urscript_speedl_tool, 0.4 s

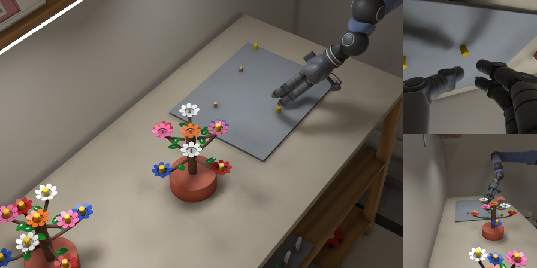R 199 1318 1466, -70 72 1, -38 -36 -85, 17, tips 0 -20 177, 15 19 178, -15 19 178. Base. Camera 1390, -2 71 70, 100 3 0

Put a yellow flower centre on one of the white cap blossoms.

speedl(in_tool([-0.005, 0.001, 0.002, 0.08, 0.24, -0.04]), a=5)
rq_move(226)
set_thumb([0.000, 0.000, 0.000])
set_index([0.000, 0.000, 0.000])
set_middle([0.000, 0.000, 0.000])
set_base([0.000, 0.000, 0.000])
